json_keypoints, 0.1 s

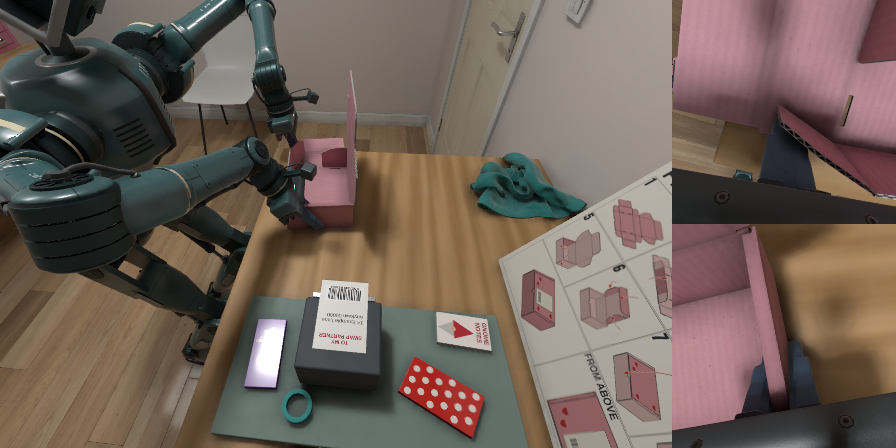R 490 -102 20, 54 6 -84, 12 -99 1, 9. L 399 150 20, 20 -4 -98, 12 -99 7, 0. Base. Camera 589 -575 539, -8 67 -74, 100 10 -2
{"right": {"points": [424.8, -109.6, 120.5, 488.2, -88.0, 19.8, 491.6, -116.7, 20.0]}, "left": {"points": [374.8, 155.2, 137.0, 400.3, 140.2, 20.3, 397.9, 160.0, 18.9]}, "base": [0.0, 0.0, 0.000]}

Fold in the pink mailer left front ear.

{"right": {"points": [423.8, -111.6, 104.2, 490.8, -94.5, 5.6, 493.1, -114.4, 5.8]}, "left": {"points": [417.8, 160.3, 136.1, 434.9, 131.2, 20.5, 432.4, 151.1, 16.9]}}
